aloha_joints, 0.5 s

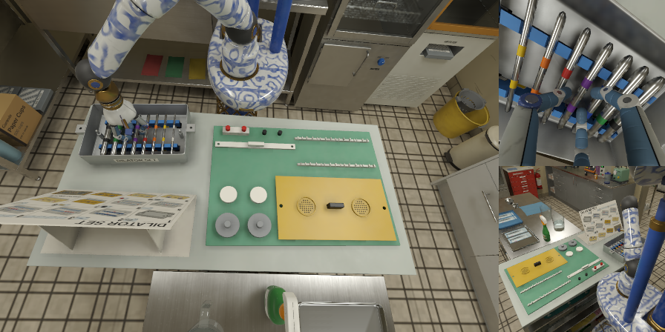R joints 27 39 -29 99 24 48 20, 384 -359 43, 1 0 -100, 6 -100 0, 34, tips 0 -26 147, 21 12 147, -22 12 147. Torso joints 582. Base. Camera 811 1 732, -42 7 -91, -2 100 8
[0.473, 0.677, -0.500, 1.727, 0.427, 0.839, 0.346, 0.24, 0.000, -0.026, 0.147, 0.021, 0.012, 0.147, -0.022, 0.012, 0.147, 0.582, 0.000, 0.000, 0.000]

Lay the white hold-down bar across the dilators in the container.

[0.326, 0.500, -0.504, 1.833, 0.312, 0.881, 0.343, 0.16, 0.000, -0.023, 0.145, 0.018, 0.010, 0.145, -0.017, 0.009, 0.145, 0.582, 0.000, 0.000, 0.000]
